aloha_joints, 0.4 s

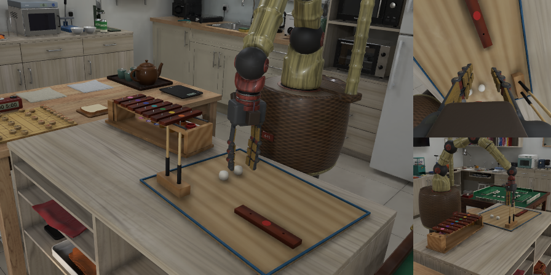R joints -24 28 30 77 -1 45 -46, 616 259 127, 0 -2 -100, 95 -32 0, 48. Torso joints 266. Base. Camera 1350 945 607, -61 -70 -38, -76 64 5
[-0.422, 0.494, 0.528, 1.347, -0.024, 0.778, -0.801, 0.36, 0.266, 0.000, 0.000, 0.000]

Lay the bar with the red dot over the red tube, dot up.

[-0.525, 0.682, 0.455, 1.152, -0.006, 0.855, -0.956, 0.36, 0.266, 0.000, 0.000, 0.000]
